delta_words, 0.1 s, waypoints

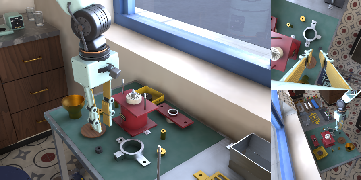R -123 565 791, 1 100 1, -69 1 -72, 34. Base. Camera 677, -1 49 87, 100 2 0

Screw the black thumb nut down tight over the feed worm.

R left 14 down 21 near 11 tipnear 1 ccw 2 tipleft 1 B500500500
